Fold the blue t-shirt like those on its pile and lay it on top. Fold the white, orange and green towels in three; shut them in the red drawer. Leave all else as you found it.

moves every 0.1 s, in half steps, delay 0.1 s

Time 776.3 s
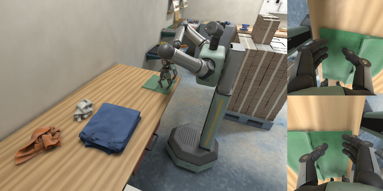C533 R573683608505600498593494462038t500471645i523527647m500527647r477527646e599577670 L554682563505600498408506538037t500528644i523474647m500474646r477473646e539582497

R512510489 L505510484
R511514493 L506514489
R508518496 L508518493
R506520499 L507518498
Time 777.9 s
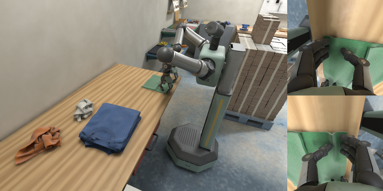C533 R576689605505600498593495462020t500483641i523520645m500521646r477520645e595581668 L555688559504600499408504538028t500523644i523477646m500477646r477476646e538586495

R498502503t500504500i500496500m500495500r500495500 L500500500t500494499i500504499m500505499
Ri500496500m500496500 L500500500t500495499i500504499m500505499r500505499
Rt500503500r500497500 L499500502i500504500
R498502503500500500500t500503500i500496500m500496500r500497500 L499500502498500499500t500497500i500504500m500504500r500504500
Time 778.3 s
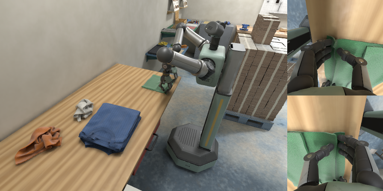C533 R575689605505600498593495463009t500489641i523515645m500515645r477515645e595581668 L554689559505600498408505538012t500513641i523484644m500483645r477483645e537587495

Rt500504500r500497500 Lt500497500r500503500
R499502504t500504499i500496499m500495499r500497500 L499500502t500497500i500503500m500504500r500503500
R499502504t500504499r500496500 Lt500497500i500503500r500503500
Rt500504499i500496500m500494499 L499500502t500497500i500503500m500504500r500503500
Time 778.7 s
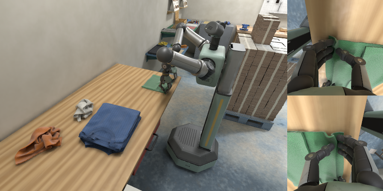C533 R575689605505600498593494463007t500490641i523512645m500514646r477513645e595581668 L554689559506600498408506538006t500510641i523487645m500486645r477486645e537587495

R498502503501502498500i500496500 Lt500497499m500504499r500503499
Rt500505498i500496499r500497499 Lt500496499i500503499m500505499r500504499
R500504503500500500500m500493498r500497499
Rt500506498i500496499r500497499 Lt500496499i500503500
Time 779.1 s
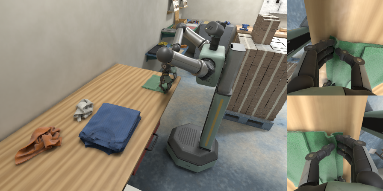C533 R574689606506600498592494462006t500491642i523511646m500514646r477511645e595581668 L554689559506600498408506538003t500509641i523490645m500487645r477488645e537587495

Lm500505499
Lt500496499r500503500
Lt500495499
Rm500492498r500497500 L502500501i500502499m500506498r500504499
Lt500494498i500503499
Lm500507498r500505499
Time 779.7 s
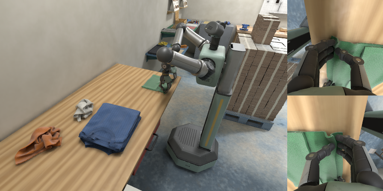C533 R574689606506600498592494462005t500491642i523510646m500514646r477509645e595581668 L554689559506600498408506538002t500508642i523492645m500488646r477489645e537587495

Rt500506498
Ri500496499
R500502503 L502500501i500502500
R500492503m500492498r500497499 L500490500t500494498m500507498
R500480503t500507497i500496498 L499480502
R500474503i500496498m500492498 L498474503i500502500m500507498r500503499
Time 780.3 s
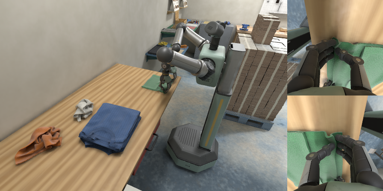C533 R574688606506600498592494462003t500491642i523509646m500512646r477508645e595581668 L553688559506600498408506538002t500508642i523493645m500488646r477492645e538586495

R498470503i500497499r500498499 L496472505t500493497i500503499m500508497
R493472505 L492472507500500500500r500502499
R488476508t500507497 L491476508498500499500r500502499
R487478510500500497500 L487478510500500497500
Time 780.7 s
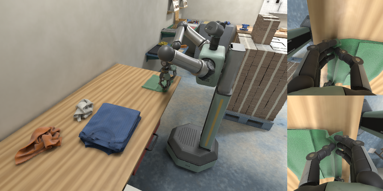C533 R573682606506600498592494462003t500491642i523506645m500512647r477507644e598578669 L552682560506600498408506538001t500507642i523495644m500488647r477494645e539583494

R484478510498500496500e509488502 L484478510500500497500e505486507
R484480510e510488500 L484478510498500496500
R484480510498500499500 L484480510
R484482510498500496500 L483484512498500499500
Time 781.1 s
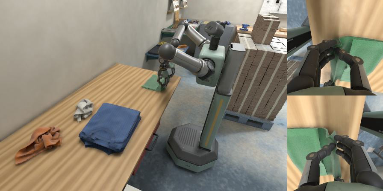C533 R569678609508600497592492463003t500491642i523506645m500512647r477507644e600575670 L548677562508600497408509538001t500507642i523496644m500488647r477495644e540581495

R478484511 L480486512498500499500
R478488511500500497500 L478488511498500496500
R480490512498500496500 L478488511498500496500
R480492512 L479490514
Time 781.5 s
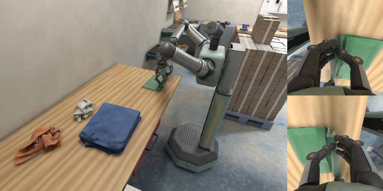C533 R564675611510599496592489463003t500491642i523506645m500512647r477507644e601574669 L544674565511599496408511538001t500507642i523496644m500488647r477495644e540580497

R477492513500500497500 L479492514498500499500t500493497
R477496513500500497500 L477496513498500496500
R477500513 L477500513
R477504513497500498500 L476504514498500499500m500509497
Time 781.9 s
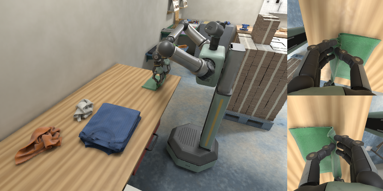C533 R559673614513599495592486463003t500492642i523506645m500512647r477507644e600574668 L538673568513599495408514538001t500507642i523496644m500488647r477495644e539579501

R477504513498500496500 L477504513498500499500
R480506512500500497500 L479506514500500497500
R480508512500500497500 L480508512500500497500
R478510511 L481510511498500499500e495502529
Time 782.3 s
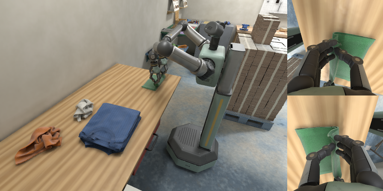C533 R554674616515599494591484463003t500492642i523506645m500512647r477507644e598576667 L533674570515599494409516538001t500507643i523496644m500488647r477495644e538580506

R480512509498500499500 L481512511498500499500r500501500e494502526
R484516510 L483514512e493508525
R484518510t500507497 L484518510i500501500
R483518509498500499500 L483518509498500499500
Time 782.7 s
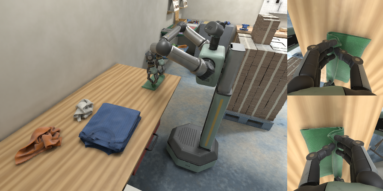C533 R549678619517598493591482463003t500492642i523506645m500512647r477507644e595578665 L528677573517598493409518537001t500507643i523496644m500488647r477495644e537581511

R484516508 L484518510500500497500t500493497
R485518509500500497500 L484518510500500497500
R487518507r500498500 L487516507r500501500
R493510505 L493508505i500501500
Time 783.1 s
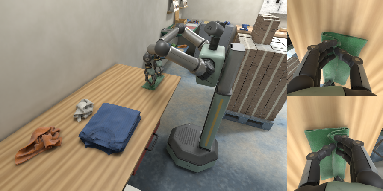C533 R545682621519598492591480463003t500492642i523506645m500512647r477507644e592581664 L524682575519598492409520537001t500507643i523496644m500488647r477495644e535584515

Lm500510497
L503498500t500493497
R503498500
Rm500491497
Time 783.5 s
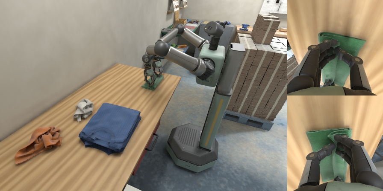C533 R544683621519598493591480463003t500492642i523506645m500512647r477506645e591582663 L523683576519598492410520537001t500507643i523497644m500488647r477496644e535585516

Lt500492497i500501500r500501500
R502498501
R502498501i500498499 Lt500492496
Rt500508497 Lt500492496i500502499m500511496r500502499
hold
Rr500498499
R503498500498500499500
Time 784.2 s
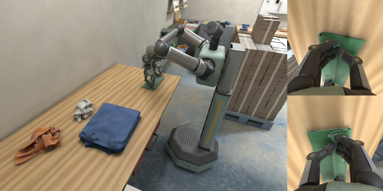C533 R543683621519598493591480463003t500492643i523506645m500513647r477506645e591582663 L523683575519598492409520537001t500506643i523498644m500488647r477497644e535585516

Ri500497499 L504498498
R507498498 L507498498
R510498497 L510496497
R510498497 L511496496
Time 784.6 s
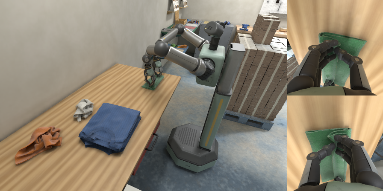C533 R544683621519598492591479463003t500492643i523506645m500513647r477506645e591582663 L523683575519598492409520537001t500506643i523499644m500488647r477497644e535585516

R511498496 L511498496
R511498496 L510498497
R508498499 L508496499
hold
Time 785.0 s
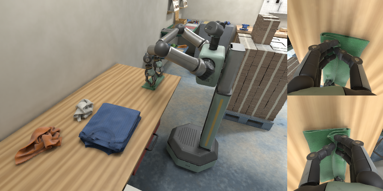C533 R546683620519598492591479463003t500492643i523506645m500513647r477506645e592582664 L525682574519598492409520537001t500506643i523499644m500488647r477497644e535585514

hold
hold
R507498498t500507497i500498500m500491497 L507498498t500493497i500499501m500510497r500500501
R511496496502500501500t500502500i500502501m500495498r500502501e504492498 L511498496t500498499i500496502m500507498r500497502
R510494497t500496501i500506501m500499499r500505501 L510496497t500506501i500490503m500501499r500492502
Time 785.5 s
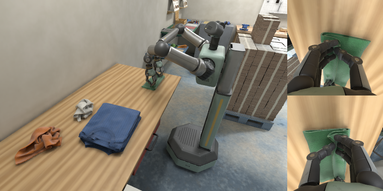C533 R546683620519598492591479463003t500492643i523506645m500513647r477506645e592582664 L526682574519598492409520537001t500506643i523498644m500488648r477497645e535584514

R508494499500500503500t500494502i500506502r500506502 L507494498t500505502i500492502m500502499r500493502
R506496499t500490502i500508501m500503499r500508501 L506496499502500501500t500509502i500490502m500499499r500492501
R506496499t500493502i500503501m500501500r500503501 L506496499t500505501i500496500m500500499r500497500
R505494497502500501500t500494501i500505500m500504500r500505500 L507496498500500503500t500506500i500495500m500496500r500495500
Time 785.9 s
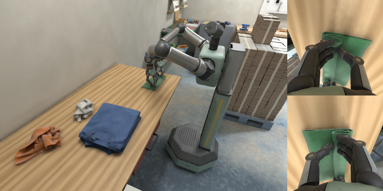C533 R548682620518598492591481463010t500486645i523513647m500513646r477513646e593581665 L527682574518598493409520538007t500513645i523489647m500488647r477489646e535584513

R507494498t500498500i500502500m500502500r500502500 L507494498t500501500i500499500m500499500r500498500
R507496498500500503500t500496500i500505500m500505500r500505500 L506494499t500504500i500496500m500496500r500495500
R506496499t500499500i500501500m500501500r500501500 L506494499t500502500i500498500m500498500r500498500
R506496499t500496500i500504500m500504500r500504500 L506496499502500501500t500505500i500495500m500495500r500495500
